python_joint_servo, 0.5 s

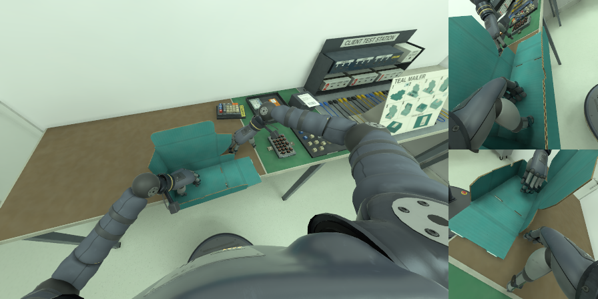R joints 60 49 -78 82 103 -63 -70, 511 -219 832, 0 -8 -100, -5 100 -8, 96, tips 15 -12 123, 21 104 125, 4 106 125, -13 107 122, -28 105 102. L joints 12 31 -41 120 38 -69 -8, 386 57 820, 0 0 -100, -51 86 -1, 43, tips 15 -18 125, 21 -77 125, 4 -75 125, -13 -75 121, -27 -78 109. Torso joints 725. Base. Head -15 54. Camera 119 -18 1427, 57 -15 -81, -26 -97 0
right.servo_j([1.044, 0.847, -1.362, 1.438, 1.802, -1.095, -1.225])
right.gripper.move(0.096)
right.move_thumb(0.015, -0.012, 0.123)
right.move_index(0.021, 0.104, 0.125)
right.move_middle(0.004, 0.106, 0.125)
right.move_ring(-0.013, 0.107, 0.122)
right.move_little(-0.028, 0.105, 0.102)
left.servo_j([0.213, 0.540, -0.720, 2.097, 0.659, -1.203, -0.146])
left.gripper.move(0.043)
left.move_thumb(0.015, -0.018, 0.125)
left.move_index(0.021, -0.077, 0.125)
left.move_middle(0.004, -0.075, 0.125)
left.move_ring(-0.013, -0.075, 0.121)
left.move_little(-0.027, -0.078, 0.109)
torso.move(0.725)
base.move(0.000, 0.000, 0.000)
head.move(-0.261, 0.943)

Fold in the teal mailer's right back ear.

right.servo_j([0.942, 0.973, -1.394, 1.819, 1.655, -0.926, -0.982])
right.move_index(0.021, 0.106, 0.125)
right.move_middle(0.004, 0.107, 0.125)
left.servo_j([0.197, 0.543, -0.724, 2.066, 0.657, -1.168, -0.167])
left.gripper.move(0.028)
left.move_thumb(0.015, -0.023, 0.124)
left.move_index(0.021, -0.075, 0.126)
left.move_middle(0.004, -0.075, 0.126)
left.move_ring(-0.013, -0.076, 0.121)
left.move_little(-0.028, -0.077, 0.109)
torso.move(0.724)
